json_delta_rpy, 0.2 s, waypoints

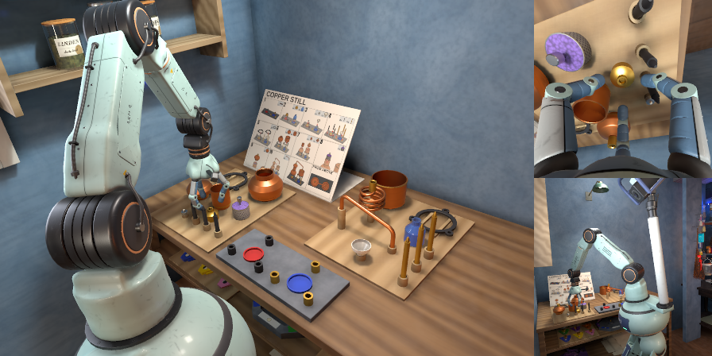R 275 -394 856, 0 1 -100, 70 72 0, 59, tips 0 -38 146, 32 18 146, -32 18 146. Base. Camera -579 149 1472, 64 -59 -49, -71 -70 -8

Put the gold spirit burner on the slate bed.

{"arm": {"position": {"x": -0.4, "y": 0.3, "z": -4.2}, "thumb": {"thumb_x": 0.0, "thumb_y": -0.2, "thumb_z": 0.0}, "index": {"index_x": 0.3, "index_y": 0.1, "index_z": 0.1}, "middle": {"middle_x": -0.3, "middle_y": 0.1, "middle_z": 0.1}}, "base": {"forward": 0.0, "left": 0.1, "turn_left": 0.0}}
